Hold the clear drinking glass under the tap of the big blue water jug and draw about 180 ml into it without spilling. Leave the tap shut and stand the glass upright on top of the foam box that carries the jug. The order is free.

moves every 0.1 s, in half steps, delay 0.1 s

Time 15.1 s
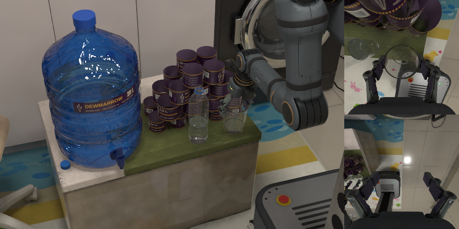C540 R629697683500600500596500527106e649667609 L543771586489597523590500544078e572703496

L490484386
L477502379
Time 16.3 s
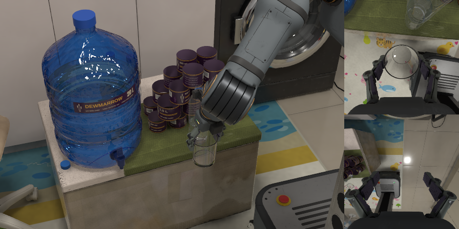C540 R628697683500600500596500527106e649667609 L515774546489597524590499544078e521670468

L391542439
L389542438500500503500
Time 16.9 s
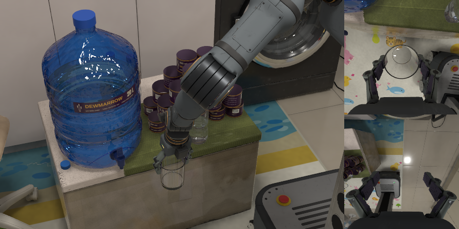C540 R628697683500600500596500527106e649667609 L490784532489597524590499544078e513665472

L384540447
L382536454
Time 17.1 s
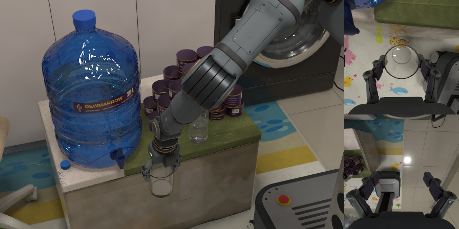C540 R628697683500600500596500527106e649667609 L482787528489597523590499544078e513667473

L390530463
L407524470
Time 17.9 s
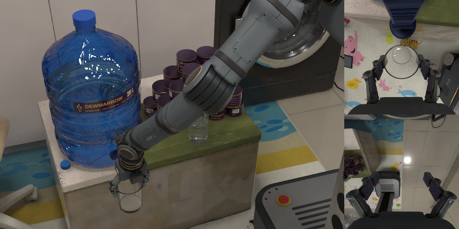C540 R628697683500600500596500527106e649667609 L461793521488597523590500544078e514677482

L495498510
L492494521
L488492532
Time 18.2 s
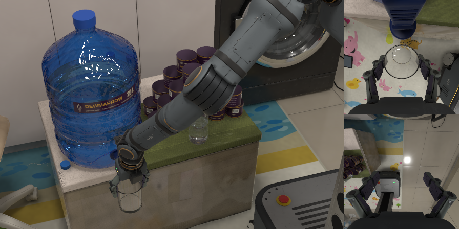C540 R628697683500600500596500527106e649667609 L460793521488597523590500544078e514677483

L486492539
L485492543
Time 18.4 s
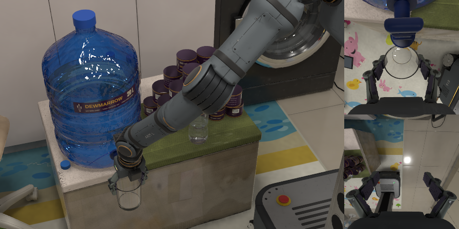C540 R628697683500600500596500527106e649667609 L459793523488597523590500544078e514677484

L483492541
L483492541
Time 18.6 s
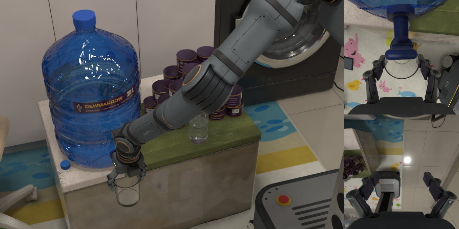C540 R628697683500600500596500527106e649667609 L458792527488597523590500544078e513678485

L484494536
L488500526
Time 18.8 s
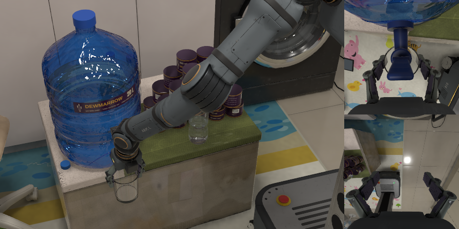C540 R628697683500600500596500527106e649667609 L457791530489597523590500544078e513679487

L493506517
L497510508
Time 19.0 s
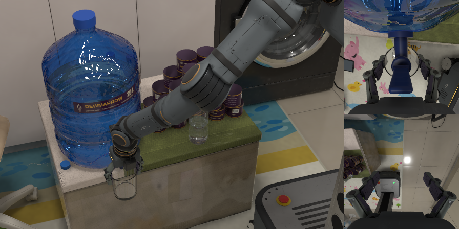C540 R628697683500600500596500527106e649667609 L456791532489597523590500544078e513680489

L498510501
L500508497
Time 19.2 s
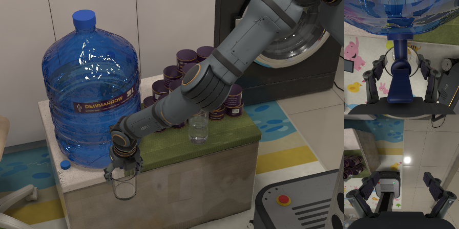C540 R628697683500600500596500527106e649667609 L456792533488596524590500544078e513681490

L505508490
L508508485
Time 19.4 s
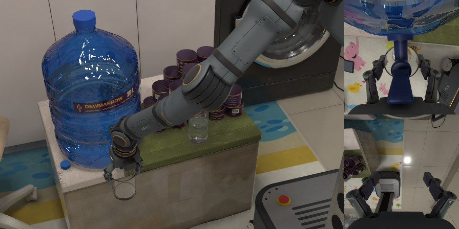C540 R628697683500600500596500527106e649667609 L455792533488596524590500544078e513682491

L510508481
L511510479
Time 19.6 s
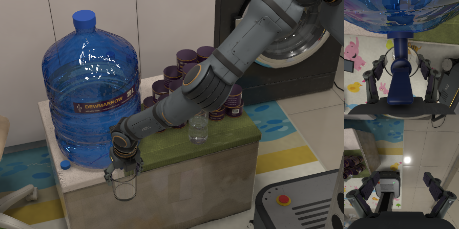C540 R628697683500600500596500527106e649667609 L456793532488597523590500544078e513682491

L510510481
L508508485
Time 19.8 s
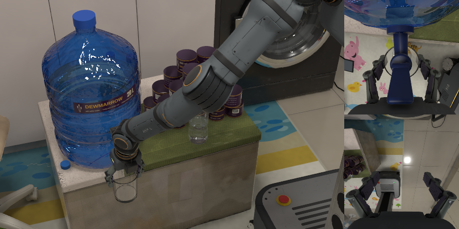C540 R628697683500600500596500527106e649667609 L457793530488596524590501544078e514681490

hold
L503498495
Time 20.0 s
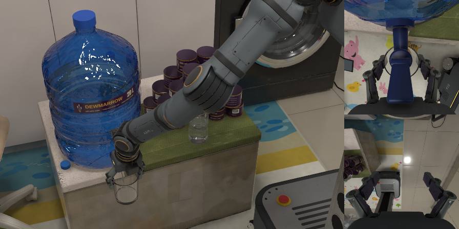C540 R628697683500600500596500527106e649667609 L457794529488596524590501544078e514681489

L502492499
L500490500
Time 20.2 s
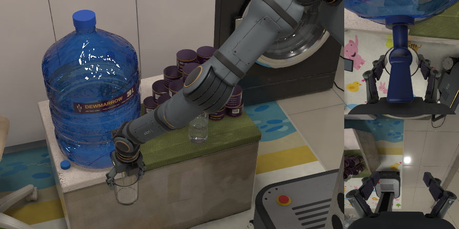C540 R628697683500600500596500527106e649667609 L457794529488596524590500544078e514681489

hold
hold
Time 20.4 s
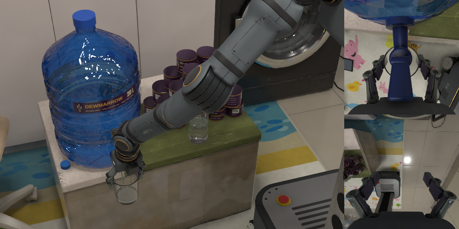C540 R628697683500600500596500527106e649667609 L457793529488597523590500544078e514680488

hold
hold
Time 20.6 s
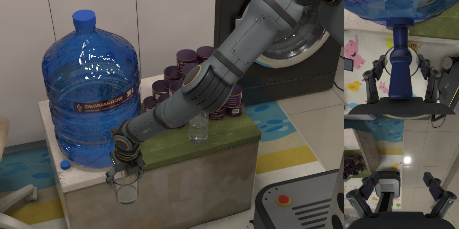C540 R628697683500600500596500527106e649667609 L457793529488597523590500544078e513680488

hold
hold
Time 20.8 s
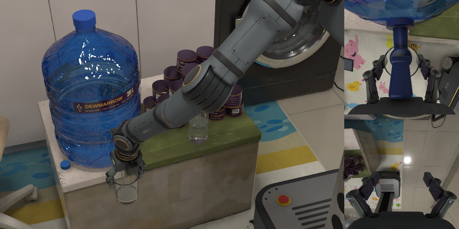C540 R628697683500600500596500527106e649667609 L457793529488597523590500544078e513680488

L502498499
hold
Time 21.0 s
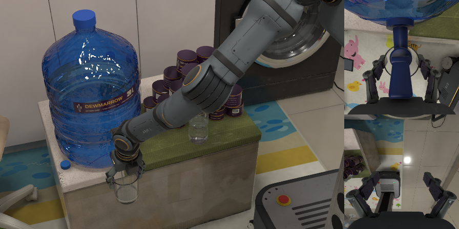C540 R628697683500600500596500527106e649667609 L457793529488597523590500544078e513680488

hold
hold
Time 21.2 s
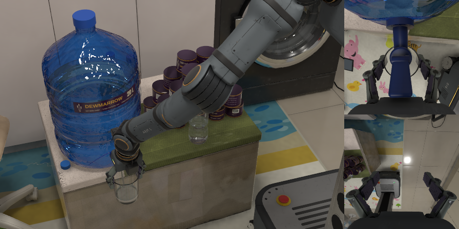C540 R628697683500600500596500527106e649667609 L457793529488597523590500544078e513680488

L500498500502500499500
hold
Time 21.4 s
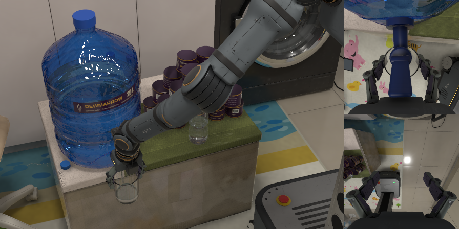C540 R628697683500600500596500527106e649667609 L457792529488597523590500544078e513680487

hold
hold
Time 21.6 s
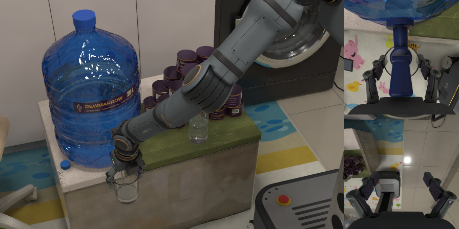C540 R628697683500600500596500527106e649667609 L457792529489597524590499544078e513680488

hold
hold
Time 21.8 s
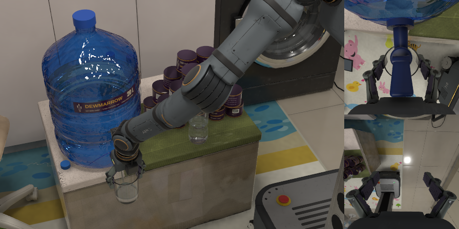C540 R628697683500600500596500527106e649667609 L457792529489597524590499544078e513680488

hold
hold
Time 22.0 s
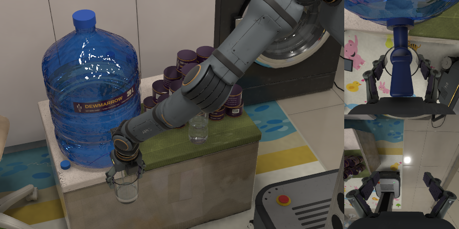C540 R628697683500600500596500527106e649667609 L457792529489597524590499544078e513680488

hold
hold
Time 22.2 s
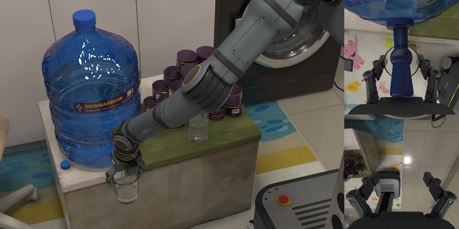C540 R628697683500600500596500527106e649667609 L457792529489597524590499544078e513680488

hold
hold
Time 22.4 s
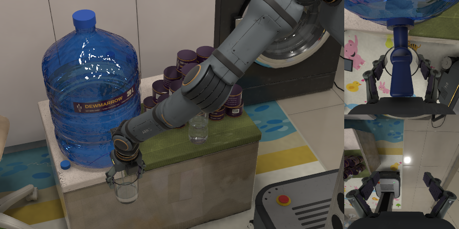C540 R628697683500600500596500527106e649667609 L457792529489597524590499544078e513680488

hold
hold
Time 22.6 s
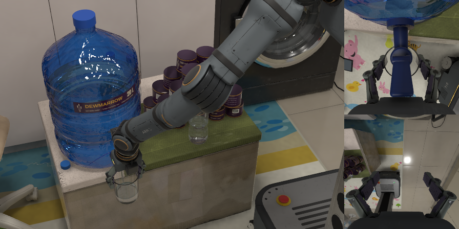C540 R628697683500600500596500527106e649667609 L457792529489597524590499544078e513680488

hold
hold
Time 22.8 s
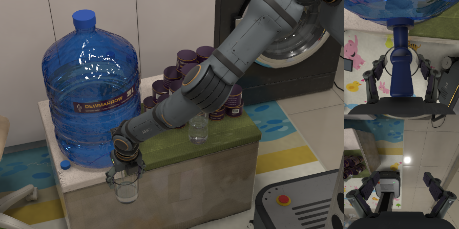C540 R628697683500600500596500527106e649667609 L457792529489597524590499544078e513680488

hold
hold
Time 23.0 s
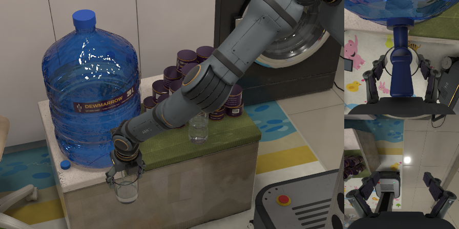C540 R628697683500600500596500527106e649667609 L457792529489597524590499544078e513680488

hold
hold
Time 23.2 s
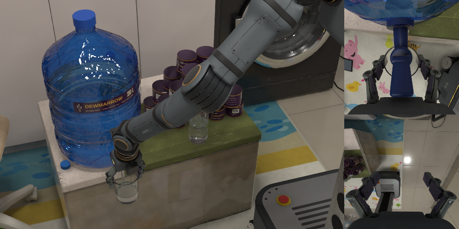C540 R628697683500600500596500527106e649667609 L457792529489597524590499544078e513680488

hold
hold
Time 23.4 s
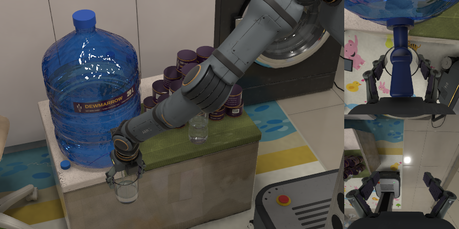C540 R628697683500600500596500527106e649667609 L457792529489597524590499544078e513680488

hold
hold
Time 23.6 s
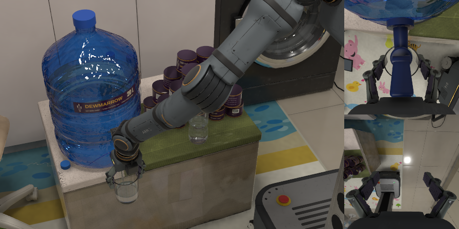C540 R628697683500600500596500527106e649667609 L457792529489597524590499544078e513680488

hold
hold
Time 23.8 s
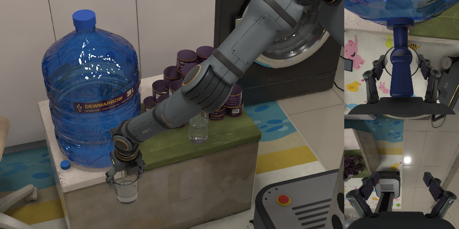C540 R628697683500600500596500527106e649667609 L457792529489597524590499544078e513680488

hold
hold
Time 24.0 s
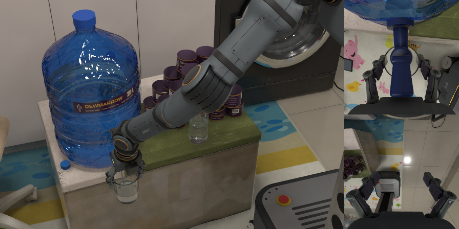C540 R628697683500600500596500527106e649667609 L457792529489597524590499544078e513680488

hold
hold
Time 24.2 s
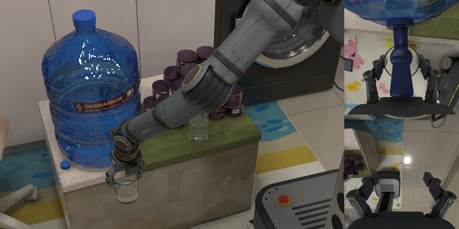C540 R628697683500600500596500527106e649667609 L457792529489597524590499544078e513680488

hold
hold
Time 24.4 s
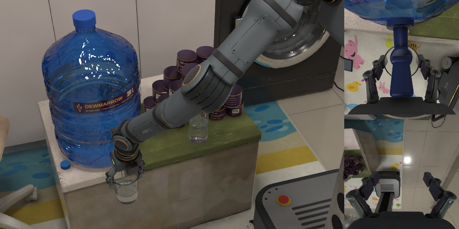C540 R628697683500600500596500527106e649667609 L457792529489597524590499544078e513680488

hold
hold
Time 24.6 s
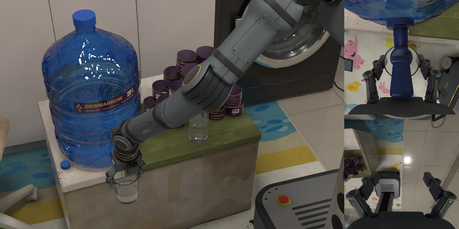C540 R628697683500600500596500527106e649667609 L457792529489597524590499544078e513680488

hold
hold
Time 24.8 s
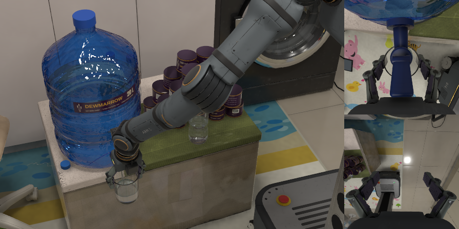C540 R628697683500600500596500527106e649667609 L457792529489597524590499544078e513680488

hold
hold
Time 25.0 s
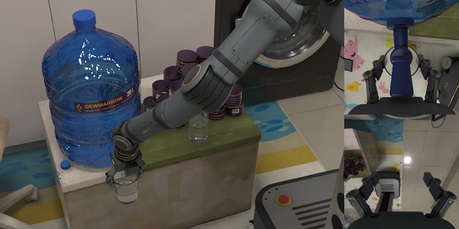C540 R628697683500600500596500527106e649667609 L457792529489597524590499544078e513680488

hold
hold
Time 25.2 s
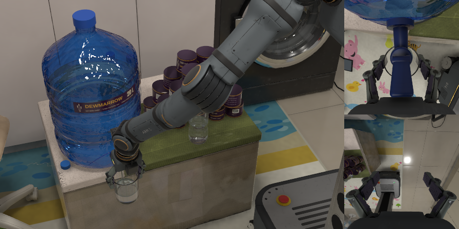C540 R628697683500600500596500527106e649667609 L457792529489597524590499544078e513680488

hold
hold
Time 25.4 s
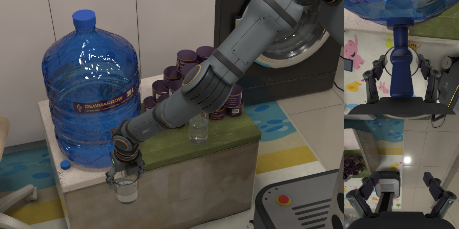C540 R628697683500600500596500527106e649667609 L457792529489597524590499544078e513680488

hold
hold
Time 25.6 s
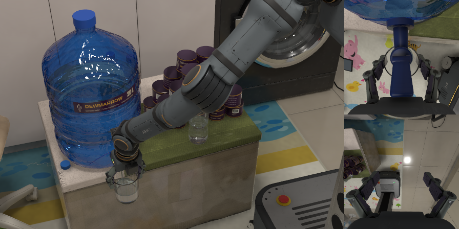C540 R628697683500600500596500527106e649667609 L457792529489597524590499544078e513680488

hold
hold
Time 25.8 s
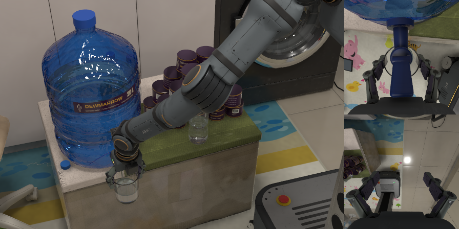C540 R628697683500600500596500527106e649667609 L457792529489597524590499544078e513680488

hold
hold
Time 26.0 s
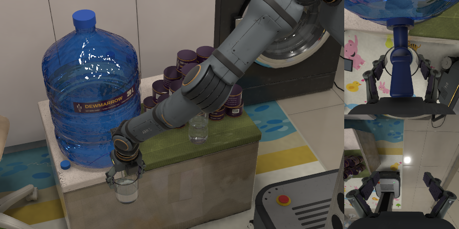C540 R628697683500600500596500527106e649667609 L457792529489597524590499544078e513680488

hold
hold
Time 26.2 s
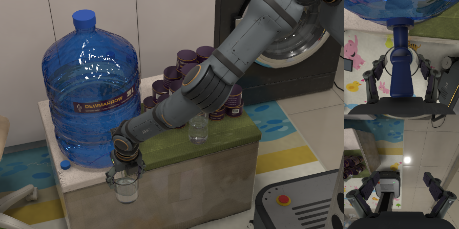C540 R628697683500600500596500527106e649667609 L457792529489597524590499544078e513680488

hold
hold
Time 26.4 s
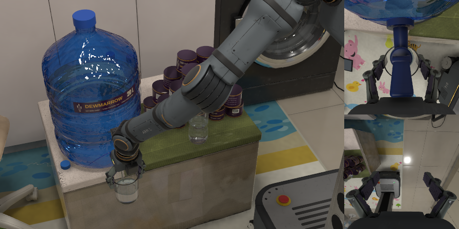C540 R628697683500600500596500527106e649667609 L457792529489597524590499544078e513680488

hold
hold
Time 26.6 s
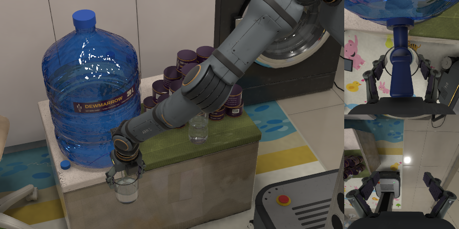C540 R628697683500600500596500527106e649667609 L457792529489597524590499544078e513680488

hold
hold
